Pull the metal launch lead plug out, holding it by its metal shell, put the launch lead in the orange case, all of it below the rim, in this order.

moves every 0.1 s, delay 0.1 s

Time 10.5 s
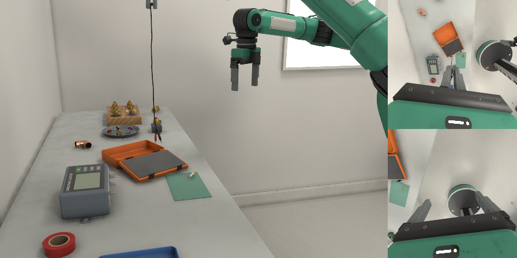C517 R541553554500600500565500576110e619510604 L469493521497600501600503498008e560463502

L498510533501518502500
L499514529500518502500
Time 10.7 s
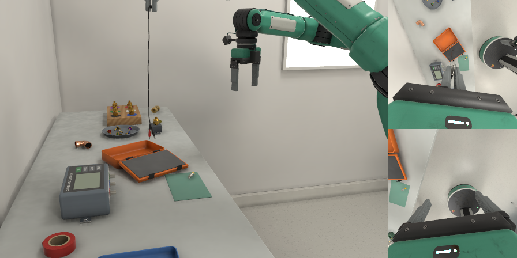C517 R541553554500600500565500576110e619509604 L467495529496600502599504484008e557466503

L500517524500517501500
L501520519500517501500
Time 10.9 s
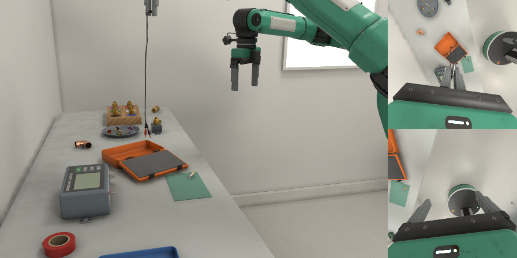C517 R541553554500600500565500576110e619509604 L467499535496600503595505470008e555469504

L502523514499518500500
L503526510498518498500
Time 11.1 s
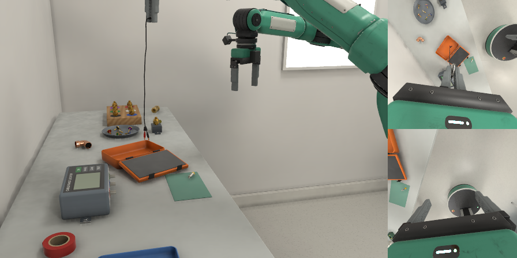C517 R541553554500600500565500576110e619509604 L467504539496600503591505458008e555471505

L503527506497517497500
L504526502498516497500e493510503
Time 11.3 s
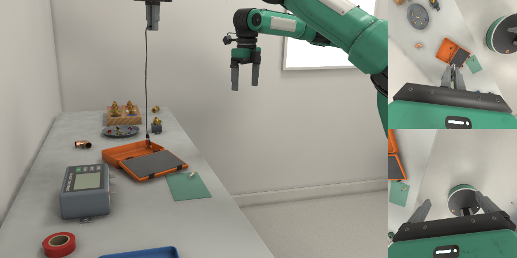C517 R541553554500600500565500576110e619509604 L467508541497600502586503449008e554474507

L504515500499510498500
hold
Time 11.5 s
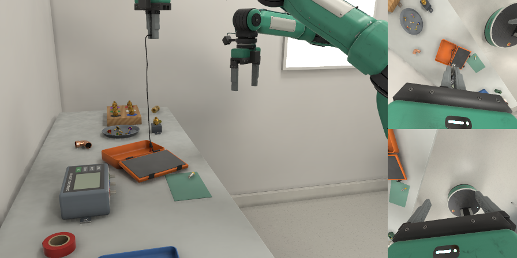C517 R541554554500600500565500576110e619509604 L467516542501600501578500437008e554476508

hold
hold
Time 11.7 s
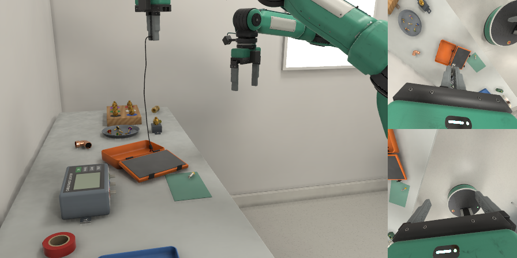C517 R541553554500600500565500576110e619509604 L467516542501600500577500436008e554476508

hold
hold
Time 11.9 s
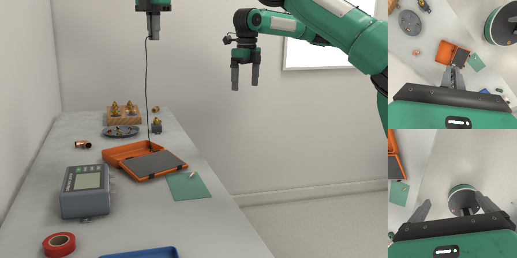C517 R541553554500600500565500576110e619509604 L467516542501600500577500436008e554476508

hold
hold
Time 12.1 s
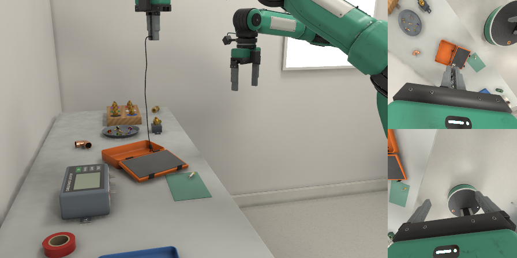C517 R541553554500600500565500576110e619509604 L467516542501600500577500436008e554476508

hold
L495500492500502501500
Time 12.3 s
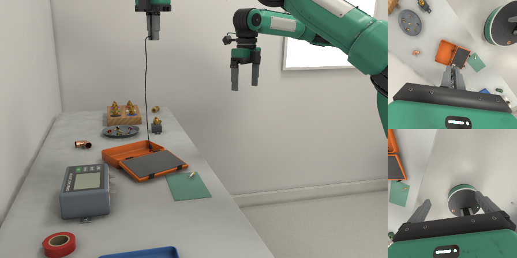C517 R541553554500600500565500576110e619509604 L467516542501600500577500436008e554476508

L487502483500505502500
L477504473501507503500
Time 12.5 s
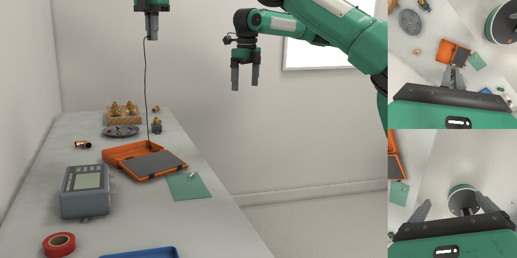C517 R541553554500600500565500576110e619509604 L465516539500600500575500434008e554476508

L471506465501509503500
L469508460501511503500
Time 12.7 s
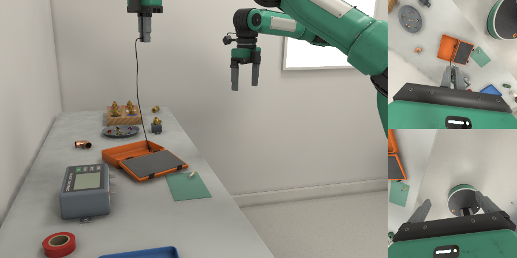C517 R541553554500600500565500576110e619509604 L459517533498600501571502430008e551476505

L471509460500513503500
L476511462499515502500
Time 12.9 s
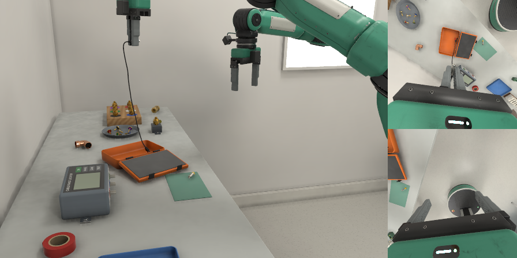C517 R541553554500600500565500576110e619509604 L452519524496600502565504424008e546477501

L480513463499518501500
L484513466499519500500
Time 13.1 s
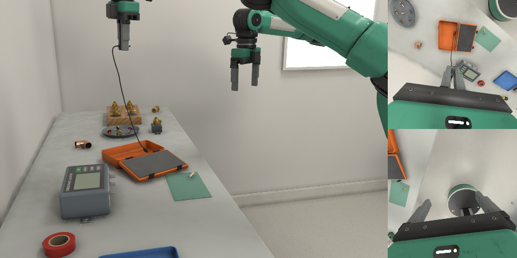C517 R541553554500600500565500576110e619509604 L448522518495600502557504418008e542478497

L488513473498518500500
L498512490498518500500
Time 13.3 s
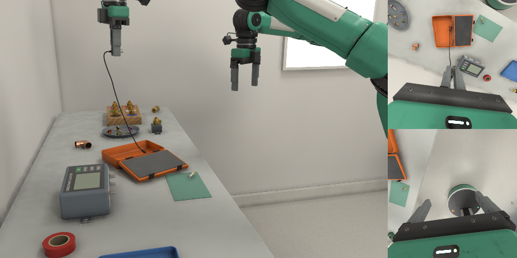C517 R541553554500600500565500576110e619509604 L443526508496600502542503409008e539479493

L508511508499518500500
L516509521499519500500
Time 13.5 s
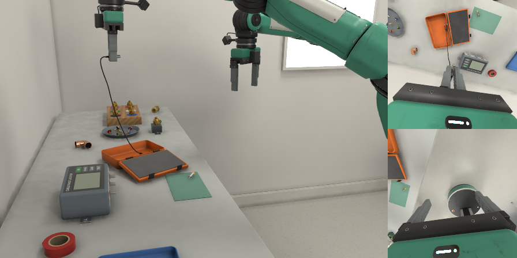C517 R541553554500600500565500576110e619510604 L442528507496600501532502405008e538480493

L520508527499519499500
L520508529499518499500e509509519
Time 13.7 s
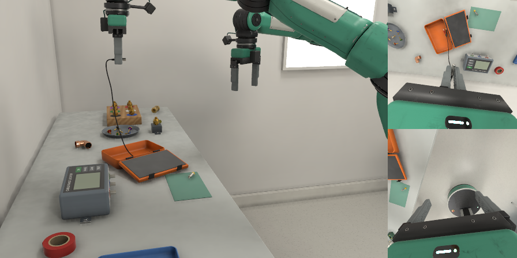C517 R541553554500600500565500576110e619510604 L446531513497600501514502401008e540479496

L520510529499518499500e509513522
L520511528499518499500e509512520
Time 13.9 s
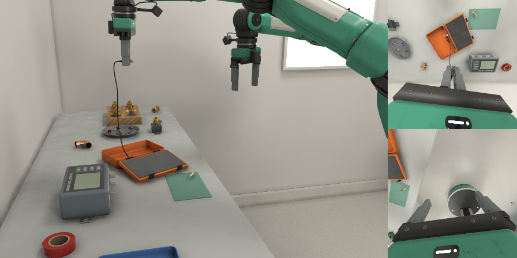C517 R541553554500600500565500576110e619510604 L450533519498600501500501400008e544480500

L521512526499518499500e510508517
L521517522499518499500e511505515
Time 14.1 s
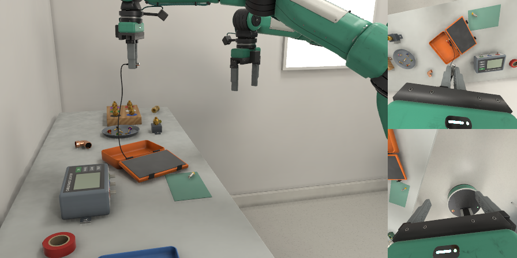C517 R541554554500600500565500576110e619510604 L454536526499600500486500401008e547482505

L522523518500519499500e513505516
L522528516500519500500e514506517
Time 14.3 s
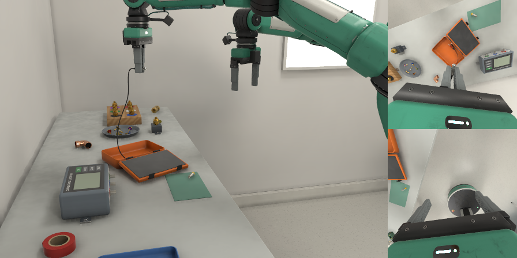C517 R541553554500600500565500576110e619509604 L458541530500600500472500404008e550482509

L521529513500518500500
L520530511500518500500
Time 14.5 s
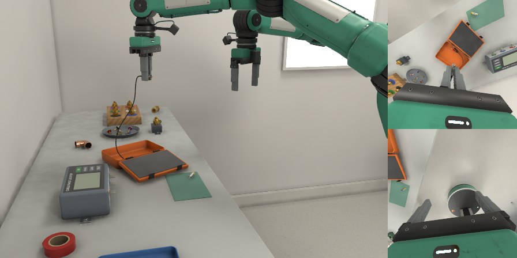C517 R541553554500600500565500576110e619510604 L463548534500600500458500409008e554482513

L517529508500518500500
L511526502500519500500
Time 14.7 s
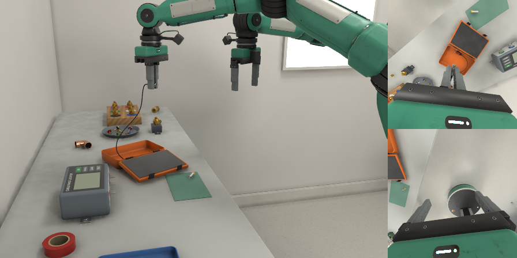C517 R541553554500600500565500576110e619510604 L467554536500600500446500416008e558483516

L505522497500519500500
L500520492500518500500
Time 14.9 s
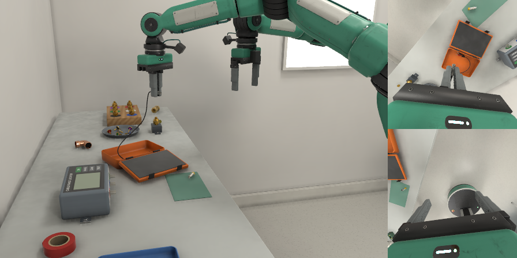C517 R541553554500600500565500576110e619510604 L469560536500600500434500425008e559484518

L498519489500518500500
L495517488500518501500
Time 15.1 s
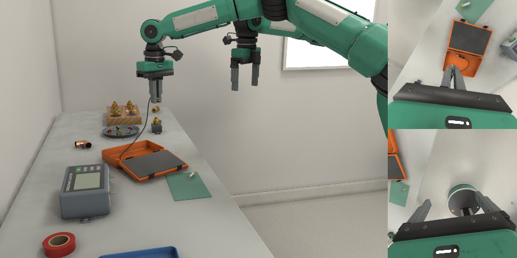C517 R541553554500600500565500576110e619510604 L468565534500600500424500435008e559485518

L494517488500519501500e490513499
L494516490499519500500e489515499
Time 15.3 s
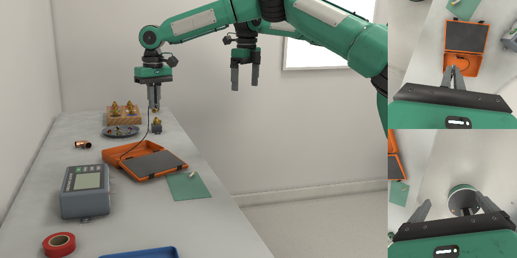C517 R541553554500600500565500576110e619510604 L467569532500600500415500447008e557485517

L494514493499518500500e488514498
L493512495500518500500e489516499
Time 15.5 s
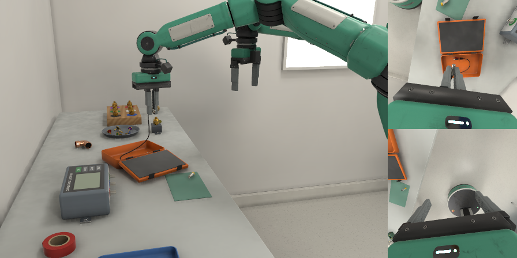C517 R541553554500600500565500576110e619510604 L465573530500600500409500460008e555488517

L493512496500519500500e490517499
L493510497500519501500e488514497
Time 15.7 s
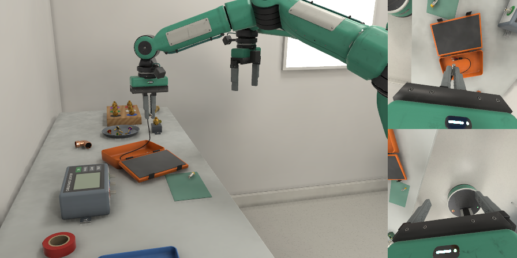C517 R541553554500600500565500576110e619510604 L463576529500600500404500473008e553491517

L492510498500518501500e487517498
L492510499500518500500e488521499
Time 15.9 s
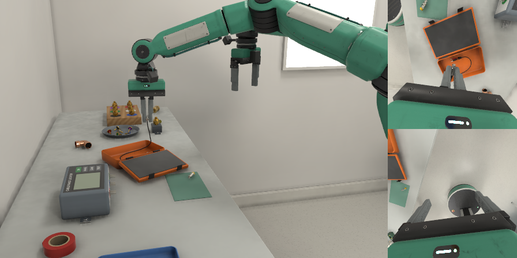C517 R541554554500600500565500576110e619510604 L461578528499600500401499487008e551493516

L491511500500519500500e487520497
L489512501500519501500e487523497
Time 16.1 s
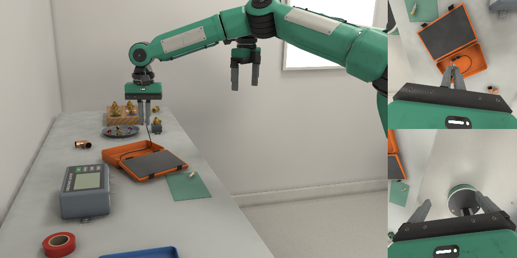C517 R541553554500600500565500576110e619509604 L459581528500600500400500501008e549497516

L487512501500518502500e487523496
L486513503501518503500
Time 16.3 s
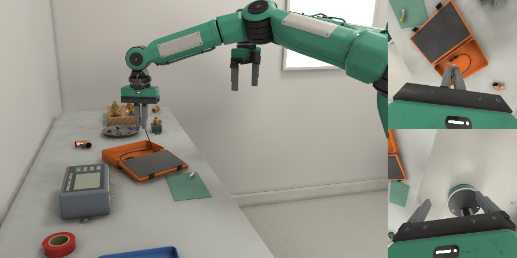C517 R541554554500600500565500576110e619509604 L456584528499600500401499516008e547501516

L484512504501519503500e485524492
L484512503500519503500e485527492
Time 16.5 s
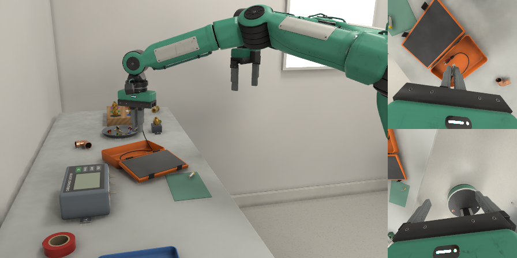C517 R541553554500600500565500576110e619509604 L453587529497600501405497530008e545504515

L485512504500518503500e484523489
L485512504501518503500e482522486
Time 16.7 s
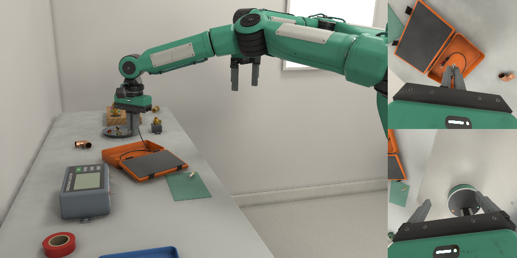C517 R541553554500600500565500576110e619510604 L449590530495600501410495543008e542509513

L487511504501517502500
L490509503501513502500
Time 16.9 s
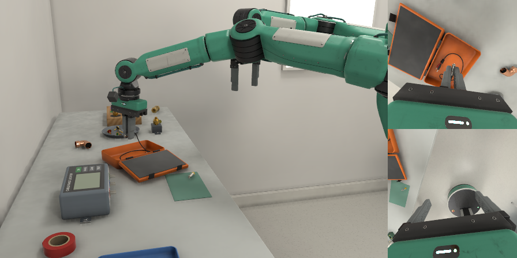C517 R541553554500600500565500576110e619510604 L445593531494600503417493555008e539513511

L493505502500509502500
L498502501500505501500
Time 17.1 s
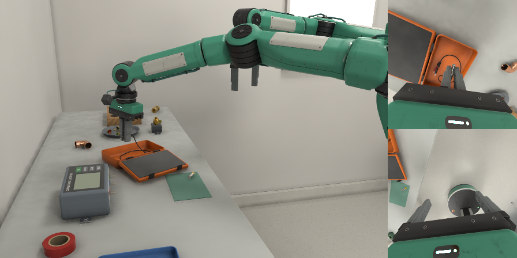C517 R541553554500600500565500576110e619510604 L443595531493600504422492562008e536516508

hold
hold
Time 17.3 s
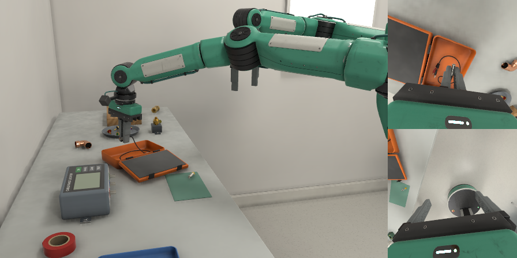C517 R541553554500600500565500576110e619510604 L442596532493600504424492565008e535518507

hold
hold
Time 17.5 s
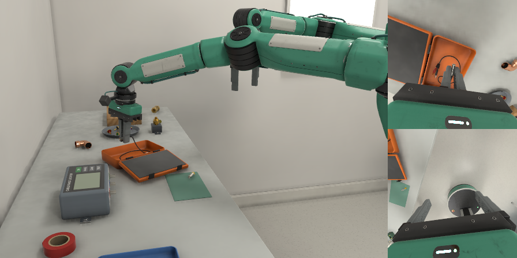C517 R541553554500600500565500576110e619510604 L442596532493600504424492565008e535518507

hold
hold
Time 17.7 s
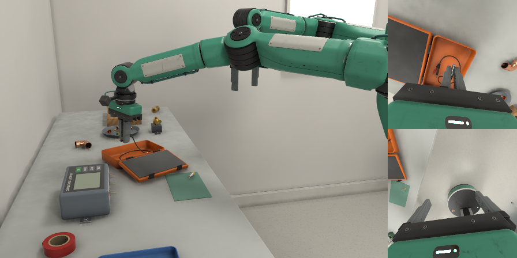C517 R541553554500600500565500576110e619510604 L442596532493600504424492565008e535518507

hold
hold
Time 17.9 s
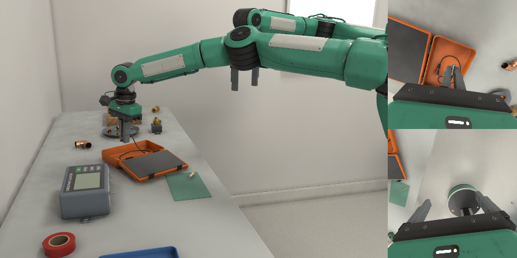C517 R541553554500600500565500576110e619510604 L442596532493600504424492565008e535518507

hold
hold
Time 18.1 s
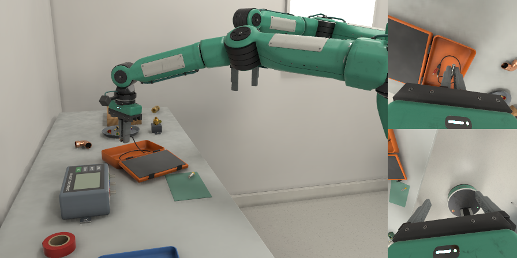C517 R541553554500600500565500576110e619510604 L442596532493600504424492565008e535518507

hold
hold
